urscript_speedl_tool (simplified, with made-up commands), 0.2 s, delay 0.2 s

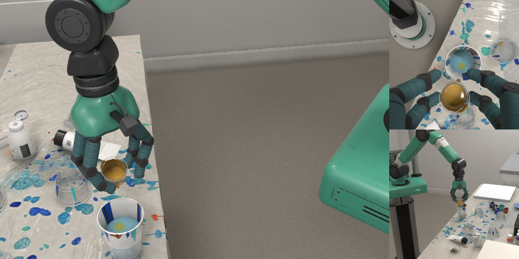R -121 495 497, 9 99 -12, -79 0 -62, 34, tips 18 -25 147, 18 25 147, -18 25 147, -18 -25 147. Camera 658, 0 63 77, 100 0 0

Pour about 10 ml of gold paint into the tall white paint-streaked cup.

speedl(in_tool([-0.091, -0.085, 0.039, 0.01, 0.65, 0.00]), a=5)
rq_move(185)
set_thumb([0.000, 0.000, 0.000])
set_index([0.000, 0.000, 0.000])
set_middle([0.000, 0.000, 0.000])
set_ring([0.000, 0.004, -0.006])
